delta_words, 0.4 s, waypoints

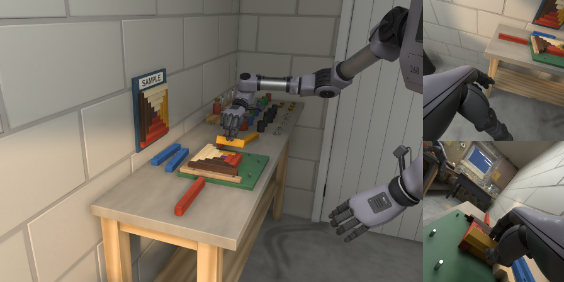R 87 458 1230, -19 88 -42, -35 -47 -81, 17, tips 15 31 124, 22 63 125, 5 63 125, -12 43 55, -28 40 50. L 363 457 727, 14 75 64, 95 -28 12, 96, tips 15 12 123, 26 -105 124, 5 -106 125, -16 -106 122, -40 -102 103. Base. Camera 1387, 1 36 93, 100 -2 0

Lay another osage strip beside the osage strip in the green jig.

R right 3 down 37 away 3 tipnear 1 ccw 3 close 15t501512497i499493498m500495498r500500500l500499501 L right 0 tipaway 0 B500500500
